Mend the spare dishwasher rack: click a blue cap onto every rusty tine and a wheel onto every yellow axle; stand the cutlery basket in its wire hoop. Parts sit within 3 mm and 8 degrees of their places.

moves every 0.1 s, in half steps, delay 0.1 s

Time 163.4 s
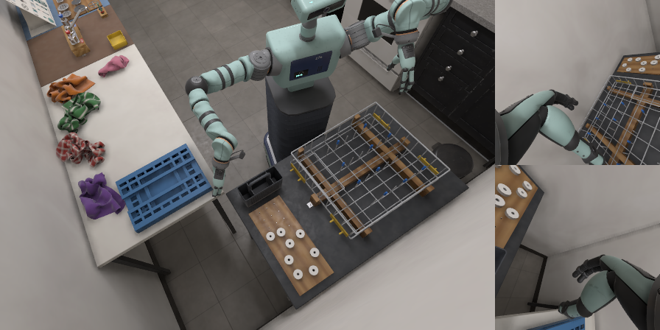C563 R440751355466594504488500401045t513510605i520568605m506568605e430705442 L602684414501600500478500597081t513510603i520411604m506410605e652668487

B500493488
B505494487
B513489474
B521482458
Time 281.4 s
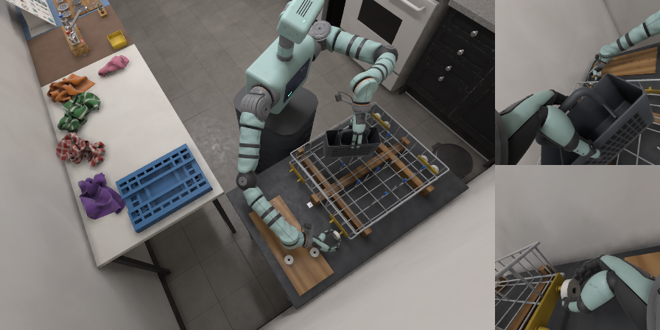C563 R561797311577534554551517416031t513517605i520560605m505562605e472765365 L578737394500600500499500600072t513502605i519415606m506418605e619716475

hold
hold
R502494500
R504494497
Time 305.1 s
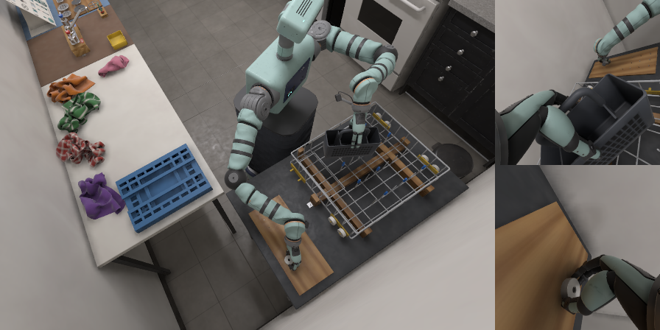C563 R513805290468594490528500404032t513517604i520561605m505561605e462751362 L578737394500600500499500600073t512502605i519416606m506419605e619716474

R499450506t501511498i499495499m500493498
R500436520505500493500m500494498
R501434536511500484500
R500448549517502474500m500493498
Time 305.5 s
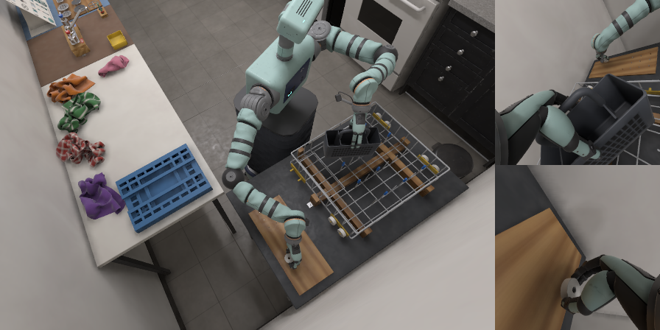C563 R513797291469595492528501404032t513517604i520561605m505561605e459747361 L578737393500600500499500600073t512502605i519416606m506419605e619716475

R500466559520502469500t501514497i500494499
R501482567522502469500t501515497m500492498
R503494569522502469500t501516497i499493499
R503502569522502467500t501516496
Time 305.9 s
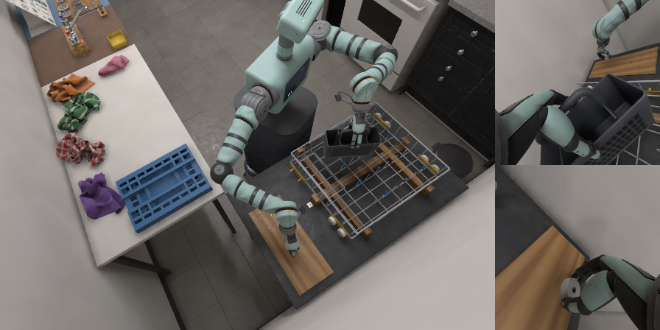C563 R514790304489599505528508404032t513517604i520561605m505561605e449739364 L578737394500600500499500600073t512502605i519416606m506419605e619716475

R502504569522502467500m499491497e455500529
R502504569524502467500
R502506569524502467500
R502508569522502467500
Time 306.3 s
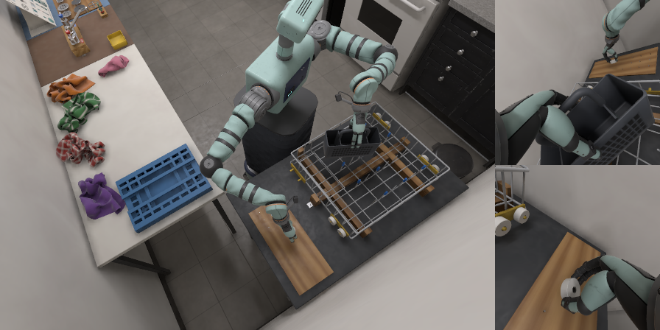C563 R516791319513597521530517406031t513517604i520561605m505561605e439737370 L578737394500600500499500600073t512502605i519416606m506419605e619716475

R502506569522502467500
R502506569522502467500
R502506569522502467500
R502506569522502469500
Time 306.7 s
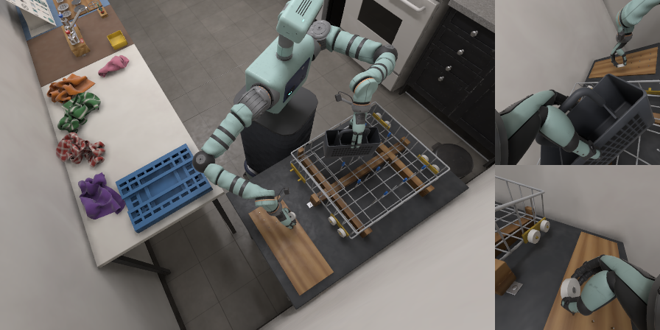C563 R517793334537586536534524409031t513517604i520561605m505561605e430743379 L578737394500600500499500600073t512502605i519416606m506419605e619716475

R502506569520500469500
R503508569520500467500e479556559
R503508569522502467500e484558562
R503508569522502467500
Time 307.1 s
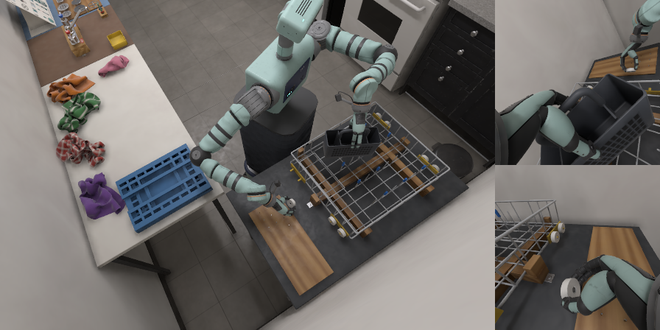C563 R518795351558565549540530413031t513517604i520561605m505561605e423757395 L578737394500600500499500600073t512502605i519416606m506419605e619716475

R503508569522500469500t500514497i500494498m501492498
R507508568522500469500t499512498m501493499 Lt501484501i500506501
R511508567520502469500t500514497m500492498
R520504557512500479500t500510498i500496499m500493498
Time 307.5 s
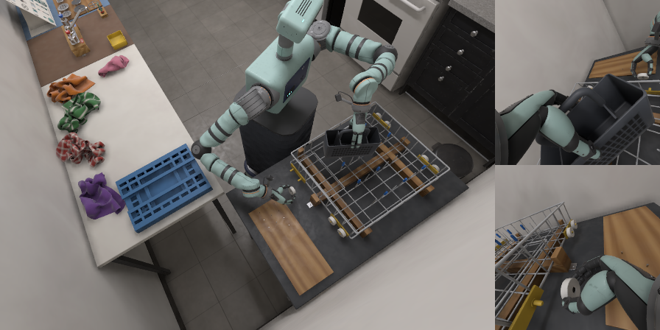C563 R519796364570544557546534418031t512517604i520561605m505561605e421764406 L578737394500600500499500600073t512502605i519416606m506419605e619716475

R527502544506500491500t501511498
R519498523m500494498
Ri499496500
R500498502
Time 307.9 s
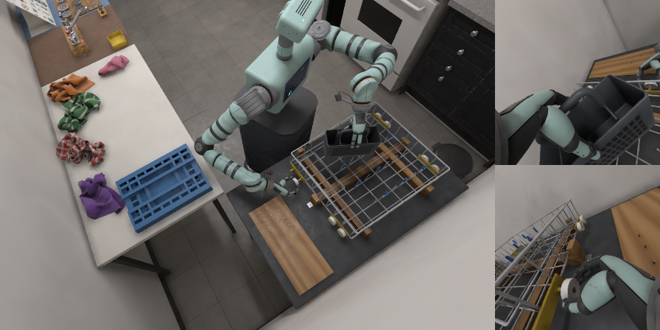C563 R524796373574533558548534419032t512517604i521560605m506561605e422769412 L578737394500600500499500600073t512503605i520416606m506419606e619716474

hold
hold
R501496504
R503496505
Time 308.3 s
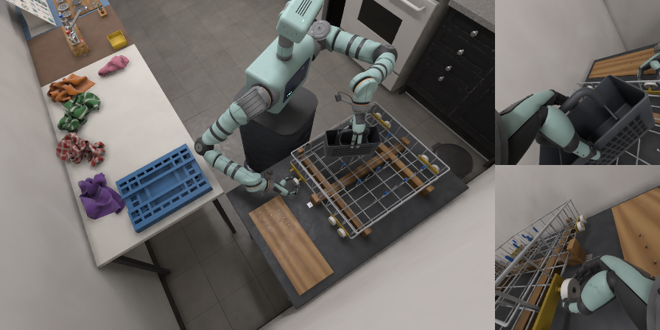C563 R524797373574533559548534419032t512517604i520561605m505561605e422769412 L578737394500600500499500600073t512503605i520416606m506419606e619716474

R507498507
R512498508
R515496511
R515496513t501508499i500497500m500495499
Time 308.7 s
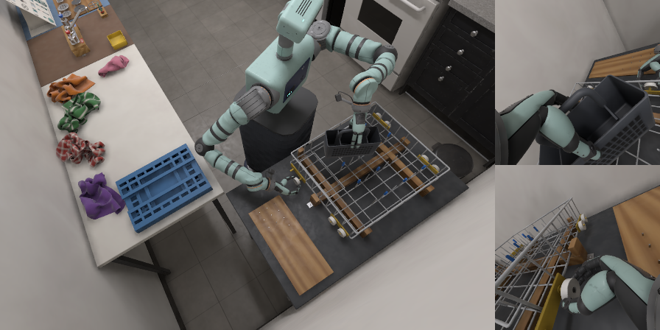C563 R526797373574533559548534420032t512517604i520561605m505561605e423770411 L578737394500600500499500600073t512503605i520416606m506419606e619716474

R513496512t500503500i500499500m500498500
R508496509t500499500i500501500m500501500
Rt500498500
Rt500498500i500502500m500502500
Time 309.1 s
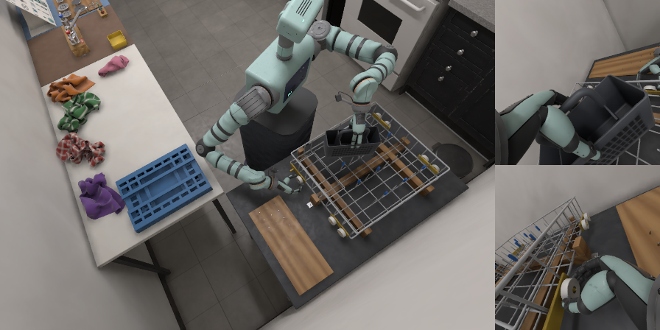C563 R529797375574533559548534420034t512516605i521562606m505563606e424771411 L578737394500600500499500600073t512503605i520416606m506419606e619716474

Rt500497500i500502500m500502500
Rt500496500i500504500m500504500
Rt500497500
R491496498m500501500e501504504
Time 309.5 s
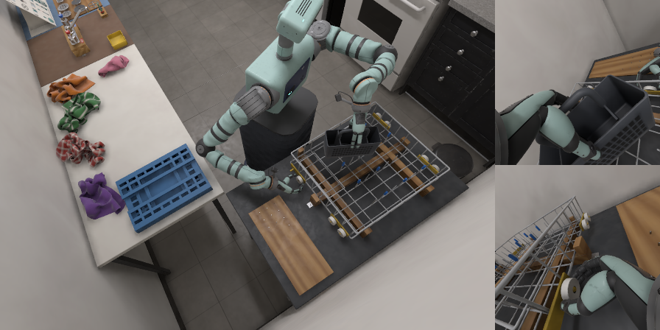C563 R529797375574533559548534420039t512513605i521564606m505565606e424771411 L578737394500600500499500600073t512503605i520416606m506419606e619716474

R482496491t501502500i500498500m500498500
R480498492t501508500i500492500m500492500
R485498497498504500500t501513500i500487500m500487500
R492498502496506501500t500512500i499493500
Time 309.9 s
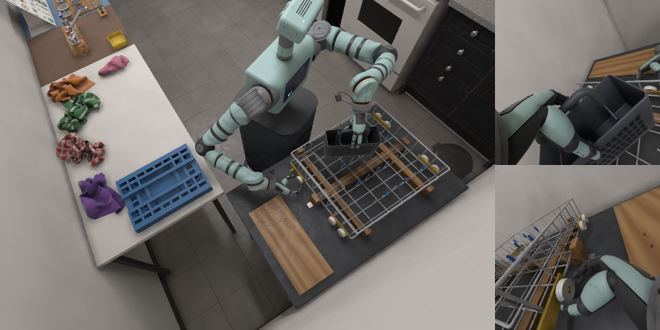C563 R526797373574533559548534419038t512514605i521564606m505564606e423770412 L578737394500600500499500600073t512503605i520417606m506419606e619716474

R495498503494508501500t500504500i499493500
R497500505494508501500t500504500
R497500505496508499500t500503499i500496499m500497499
R496500503496508499500t500499500i500499500m500499500
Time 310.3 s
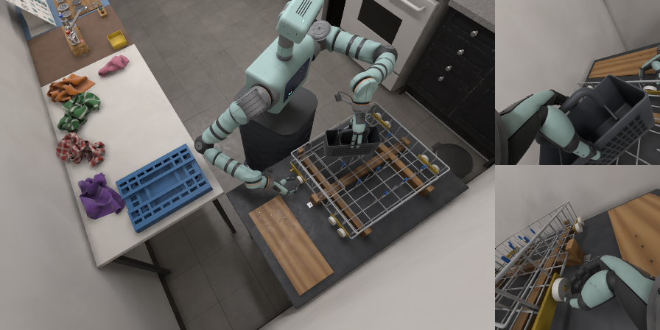C563 R524797373577535552543531415017t513524605i520553606m505554606e422771416 L578737394500600500499500600073t512503605i520417606m506419606e619716474

R496500503496506501500t500501500
R499498504i500501500
R503498505500502500500
R505498507 Lt502483502i500504501
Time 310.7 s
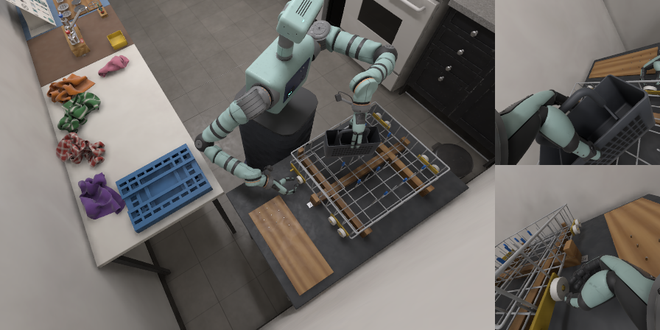C563 R524798373579536549540530413015t513525605i520553606m505553606e422771418 L578737394500600500499500600073t512503605i520417606m506419606e619716474

R507496507
R510496508
R515496511
R515496513
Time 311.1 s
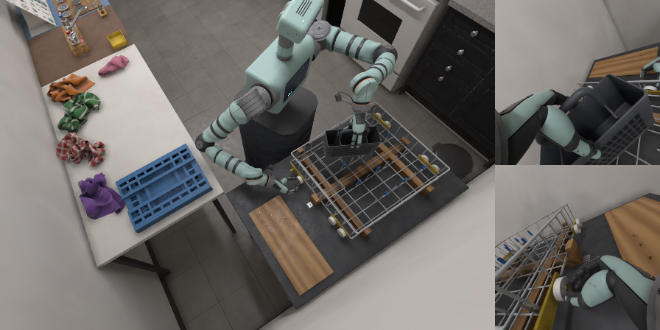C563 R526798374580536549539530413015t512526605i520553605m505553606e422772418 L578737394500600500499500600073t514503605i520416606m506419606e619716474

R520498516
R524498518
R529498521t503499500i501499500
R529498521
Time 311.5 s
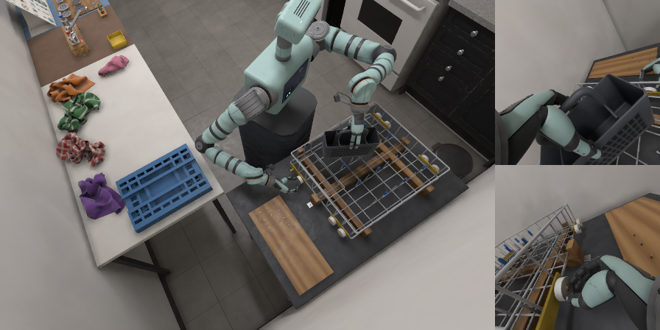C563 R526798374580536548539530413014t510526604i519553605m505553606e423773418 L577737393500600500499500600073t514503605i520416606m506419606e619716475

hold
Rt506500501 Lt499483501
Rt505502500i501502501m500499499
Rt505508498i500499500m500496498
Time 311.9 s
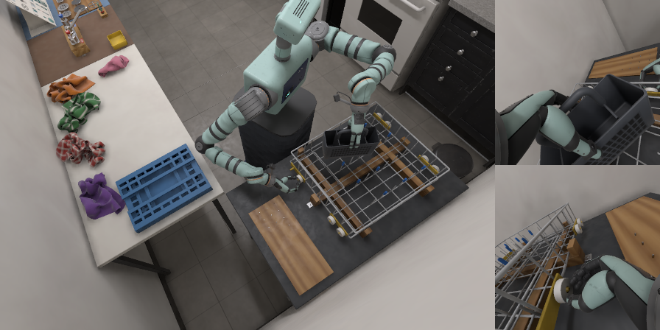C563 R526798375580536548539530413015t509525604i519550604m505553606e423773417 L577737393500600500499500600073t513503605i520416606m506419606e620717475

R528498519t505514496i500497499m499493497
R531498520t505516495i500496499
Rt505513497
Rt503507498m500497499
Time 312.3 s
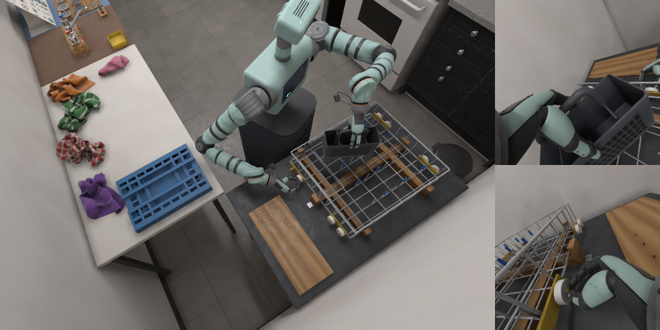C563 R527798375580536548538530413002t511533602i519548602m505547603e424774418 L577737393500600500499500600073t513503605i520416606m506419606e620717475

Rt503491503i501505503m501507502
Rt503486504i502507504
Rt504483505i502508505
R525494524t505482505i502509505
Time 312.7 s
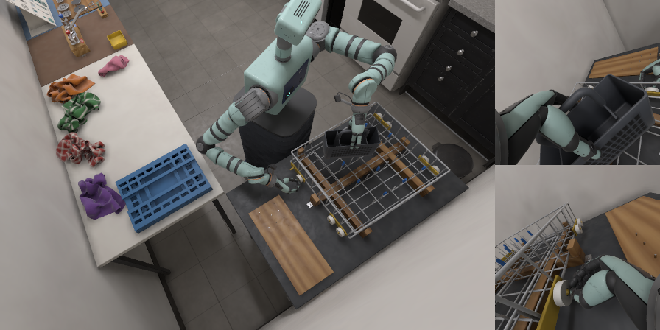C563 R527798374580536547538530413000t510536601i519546601m505550604e424774418 L577737393500600501499499600073t513503605i520416606m506419606e620717475

R527494525t506481505i503511505
R530496527t506483504i503513505
Rt507483504
Rt507482503i504515505
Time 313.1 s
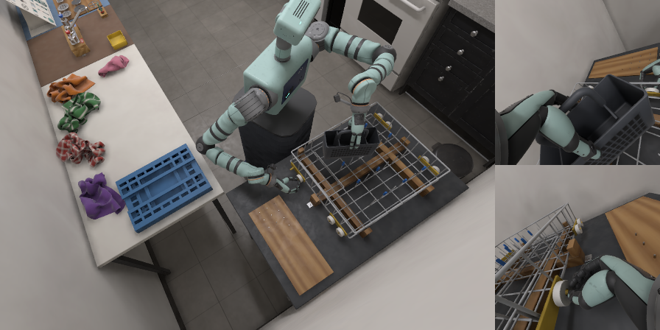C563 R527798374580536547538530413006t511531603i519546603m506553605e424774418 L577737393500600501499499600073t513503605i520416606m506419606e620717475

Rt507480503i504517505
Rt508479503i505518505
Rt508478503i505520505
Rt508478503i505521505
Rt508477503i505523505
R507494507498500500500t508476502i506524504
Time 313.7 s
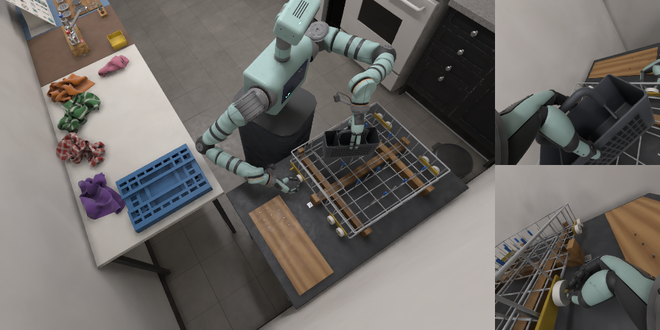C563 R527798374580536547538530412007t512530604i519546604m506553605e424774418 L577737393500600501499499600073t513503605i520416606m506419606e620717475

Rt508475502i506526504
Ri502509500
Rt508482501i497491499
R511498512502500500500i496487498
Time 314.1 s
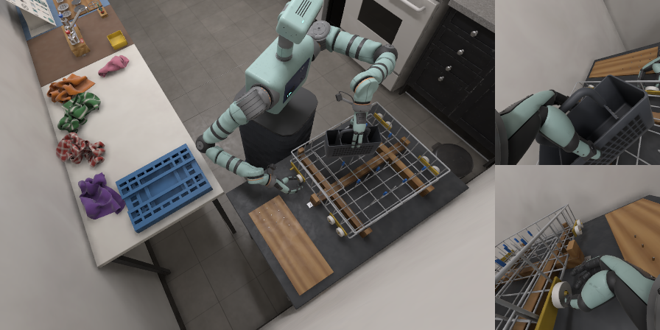C563 R527798374580537547538529412025t511523604i524568608m506553605e423772417 L579737394500600500499500600073t513503605i520416606m506419605e620717475

R509496513t509484502i497488498 Lt501480501i499507502m500510500
R493492504i498493498 L496494503497494507500t501473500i499510502m500514499
R472486491t509480501i499501499m500505501 L489490494495488515500t501472500i499511502
R454474474498500500500t505483498i500509500m500511501 L478488484495486517500m500515499
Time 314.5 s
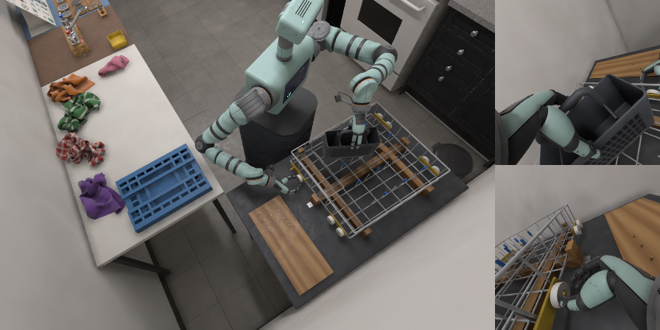C563 R525797373580536548539530413030t517512606i520554606m506553605e422772417 L577737393496600499496501600072t513502605i519416606m506419606e620716475

R443464460496500501500t496496498i500515500m500516500 L469488476495486515500
R444444452492498502500t493498499i500518500m500518500e479462488 L464488471495488515500
R449426451488494502500t494496500i500518500m500518500 L464486471493488518500t501472499
R456416452486494503500t496489500i500518500m500518500 L468486474493486518500
